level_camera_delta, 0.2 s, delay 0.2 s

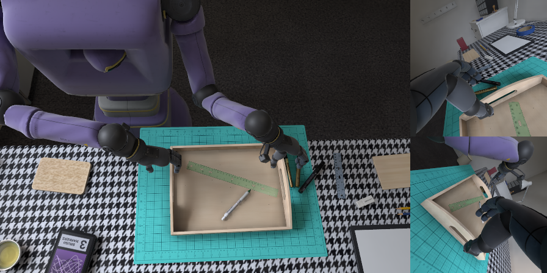R -87 879 265, 11 95 -29, 99 -9 7, 61, tips 17 2 105, 26 79 107, 7 79 107. L 285 876 283, 9 95 -29, -99 7 -8, 61, tips 17 -2 106, 26 -78 107, 7 -78 107. Camera 1004, 4 92 39, 100 -4 0

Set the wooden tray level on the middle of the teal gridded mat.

R497489505500500500501t500500500i500500500m500500500 L497490506500500500501t500500500i500499500m500500500
